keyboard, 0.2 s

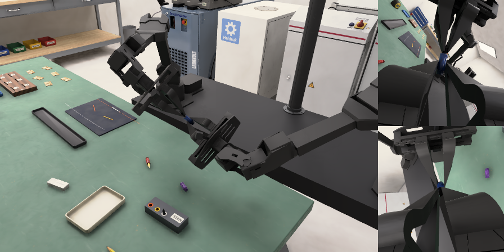R -20 377 670, 74 66 -13, -62 59 -51, 5. L 10 400 658, -57 -5 82, 63 -66 40, 11. Camera 587, 0 53 85, 100 0 0

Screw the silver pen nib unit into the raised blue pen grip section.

R> i16 e14 l3 z15 L> x4
